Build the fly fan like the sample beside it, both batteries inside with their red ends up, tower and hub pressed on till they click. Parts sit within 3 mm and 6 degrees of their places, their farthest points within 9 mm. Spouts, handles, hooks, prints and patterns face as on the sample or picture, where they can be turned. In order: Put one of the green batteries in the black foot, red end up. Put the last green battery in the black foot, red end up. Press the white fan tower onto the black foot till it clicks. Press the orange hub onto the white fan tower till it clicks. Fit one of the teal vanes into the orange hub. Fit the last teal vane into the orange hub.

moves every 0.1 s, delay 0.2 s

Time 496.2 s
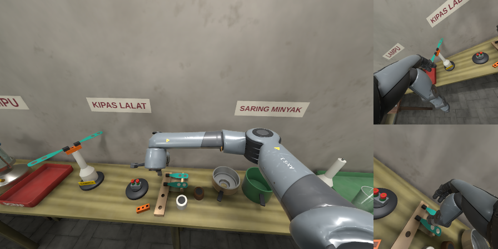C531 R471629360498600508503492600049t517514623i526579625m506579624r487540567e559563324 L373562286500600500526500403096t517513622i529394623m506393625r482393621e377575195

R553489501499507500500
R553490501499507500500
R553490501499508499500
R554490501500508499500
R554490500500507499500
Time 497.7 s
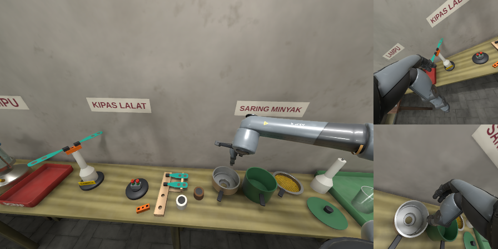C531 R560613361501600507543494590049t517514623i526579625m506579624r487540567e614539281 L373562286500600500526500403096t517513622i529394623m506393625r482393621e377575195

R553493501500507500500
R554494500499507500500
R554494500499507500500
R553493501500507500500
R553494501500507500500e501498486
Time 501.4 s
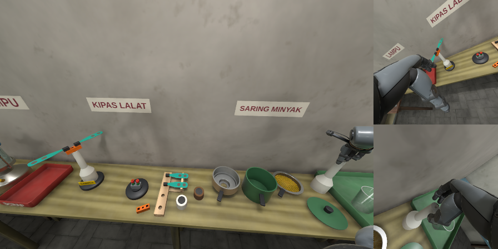C531 R694619362504600502590495543039t517519623i526574625m506574624r487540567e616551282 L373562286500600500526500403096t517513622i529394623m506393625r482393621e377575195

R500508500500500500500t500504499i500497500m500497499
Rt501510498i500494499m500495499r500500498
Rt500502500i500499500m500499500r500500501
Rt500497501i500502501m500501501
Ri500504501
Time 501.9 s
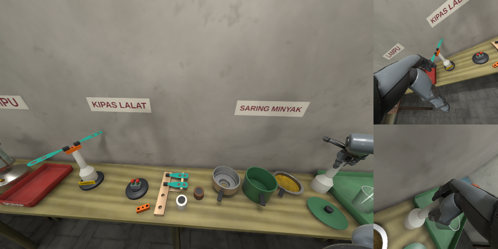C531 R694625362504600503590495544027t517526622i526569624m506570623r487540565e616554283 L373562286500600500526501403096t517513622i529394623m506393625r482393621e377575195

Rt500500501i500498500m500498500
R499500500t500505500i499494500m500495500
R499501500t500506500
R500501500t500505500i499495500m500495500
Rt500499500i500498500m500498500
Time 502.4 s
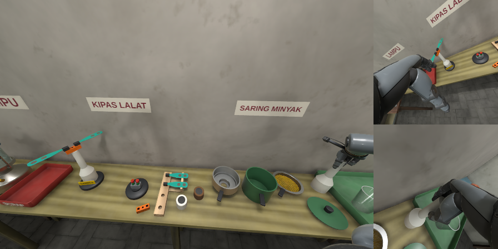C531 R694625362504600503590495544027t517525624i525568625m506568624r487540567e616554283 L373562286500600500526500403096t517513622i529394623m506393625r482393621e377575195

Rt501511497i500494498m500495498r500500499
Rt502523493i499489496m500491496r500500497
R500500500t503531488i499485495m500487494
R500497500r500500497
R500489500i499485495m500486495r500500497
R499478500500499500500i499484495r500500497
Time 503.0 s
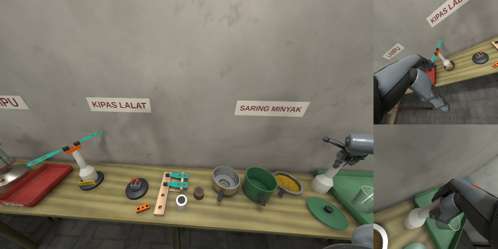C531 R694626362504600503590495544021t516528623i525565624m506566624r487540564e616555283 L373562286500600500526500403096t517513622i529394623m506393625r482393621e377575195

R494465500500497500500m500486494r500500497
R488455500500496500500
R479452499500495500500m500485494r500500497
R470455499500494500500
R462460499500493500500
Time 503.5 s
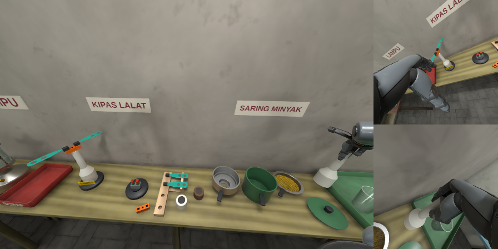C531 R690609362505600503588495548021t516529623i525565625m506566624r487540560e617546279 L373562286500600500526500403096t517513622i529394623m506393625r482393621e377575195

R457466500500492501500t504528489r500501499
R453471500499492501500
R450476500499492501500
R448479500500492501500r500501499
R447482500500492501500
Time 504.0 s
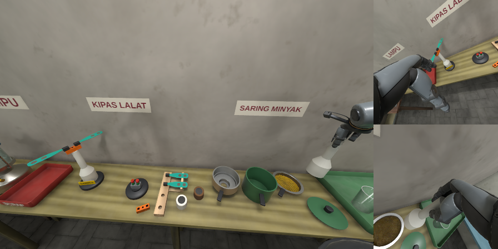C531 R668590361505600504580494559021t516529623i525565625m506566624r487541558e618533263 L373562286500600500526500403096t517513622i529394623m506393625r482393621e377575195

R446485500499492501500
R445488500499492501500
R445491500499492501500
R445492500499492501500
R445493500500493501500e501501498
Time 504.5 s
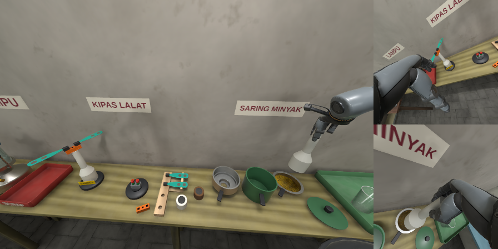C531 R639581361504600504571494571021t516529623i525565625m506566624r487542557e617529253 L373562286500600500526500403096t517513622i529394623m506393625r482393621e377575195

R445494499500493501500
R445494499499492501500
R445496500499492501500
R445497500500492501500
R445498500500493500500
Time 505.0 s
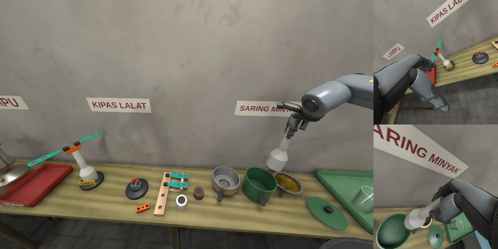C531 R608577361503600504560495580021t516529623i525565625m506566624r487542557e617528253 L373562286500600500526500403096t517513622i529394623m506393625r482393621e377575195

R446498500499493500500
R446499500499492500500t505528490r500501500
R445500499500492501500
R445500499500493501500
R445501500500493500500
